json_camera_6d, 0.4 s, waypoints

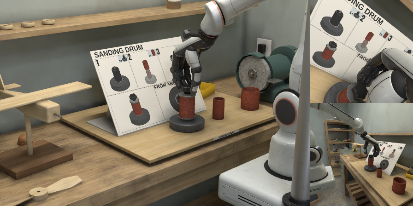R 108 -59 1750, 1 95 30, -54 -25 80, 52, tips 21 30 176, 29 103 178, 5 103 178, -18 103 172, -39 107 155. Base. Camera 660, 0 -95 -31
{"arm": {"position": [0.108, -0.059, 1.750], "rotation": [-0.841, 0.170, -0.513, -0.541, -0.249, 0.803], "gripper": 0.052, "thumb": [0.021, 0.030, 0.176], "index": [0.029, 0.103, 0.178], "middle": [0.005, 0.103, 0.178], "ring": [-0.018, 0.103, 0.172], "little": [-0.039, 0.107, 0.155]}, "base": [0.000, 0.000, 0.000]}

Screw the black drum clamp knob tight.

{"arm": {"position": [0.110, -0.060, 1.749], "rotation": [-0.494, 0.258, -0.830, -0.870, -0.152, 0.470], "gripper": 0.052, "thumb": [0.021, 0.030, 0.176], "index": [0.029, 0.103, 0.178], "middle": [0.005, 0.103, 0.178], "ring": [-0.018, 0.103, 0.172], "little": [-0.039, 0.107, 0.155]}, "base": [0.000, 0.000, 0.000]}
